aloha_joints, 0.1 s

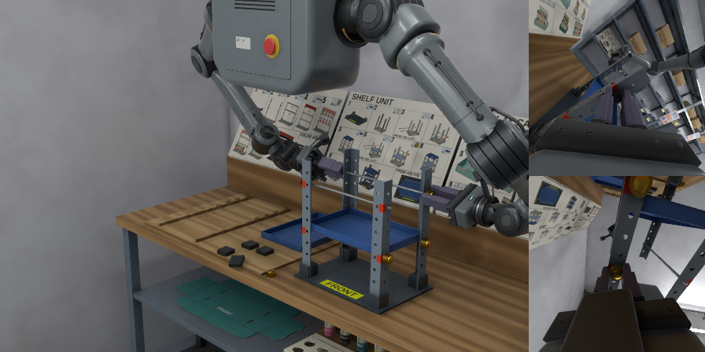R joints -8 53 -23 92 -67 52 150, 263 -200 248, -4 100 1, -92 -3 -39, 24. L joints 41 60 -111 107 17 43 -100, 254 83 248, 4 -100 0, -70 -2 71, 18. Torso joints 680. Base. Camera -996 -1154 754, 60 75 -28, 78 -63 -1
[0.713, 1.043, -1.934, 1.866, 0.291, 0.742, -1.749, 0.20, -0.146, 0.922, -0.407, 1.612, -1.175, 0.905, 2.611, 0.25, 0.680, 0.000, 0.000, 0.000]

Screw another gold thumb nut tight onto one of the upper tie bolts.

[0.712, 1.041, -1.933, 1.864, 0.291, 0.745, -1.746, 0.00, -0.147, 0.923, -0.406, 1.614, -1.173, 0.904, 2.606, 0.41, 0.680, 0.000, 0.000, 0.000]
